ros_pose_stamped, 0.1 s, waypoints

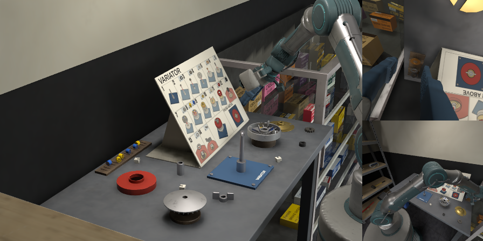R 717 -302 61, 54 20 -82, -28 96 5, 56. Base. Camera -420 1112 719, 67 -64 -38, -70 -72 -1
pose: {position: {x: 0.7172, y: -0.3020, z: 0.0615}, orientation: {x: -0.126, y: 0.945, z: 0.067, w: 0.296}}
gripper: {position: 0.0560}
base: {forward: 0.0000, left: 0.0000, turn_left: 0.000}

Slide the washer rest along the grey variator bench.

pose: {position: {x: 0.7398, y: -0.2921, z: 0.0335}, orientation: {x: -0.125, y: 0.945, z: 0.070, w: 0.293}}
gripper: {position: 0.0470}
base: {forward: -0.0001, left: 0.0002, turn_left: 0.000}
